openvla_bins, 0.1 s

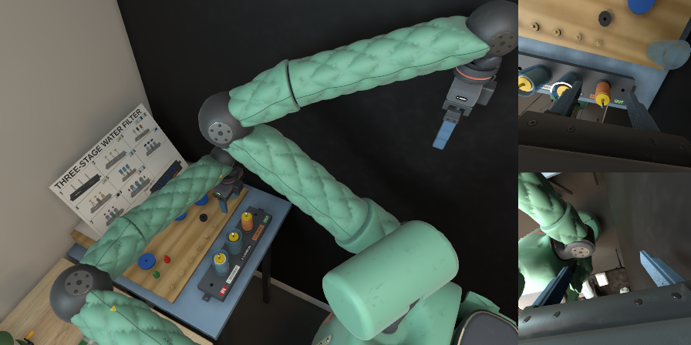R 386 -99 772, 2 64 77, 51 -66 54, 110. L -93 93 1240, 2 65 76, 46 -68 56, 70. Base. Camera 2059, -2 -64 -77

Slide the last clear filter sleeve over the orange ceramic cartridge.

128 128 128 128 128 128 255 127 116 142 128 128 128 163 128 128 128
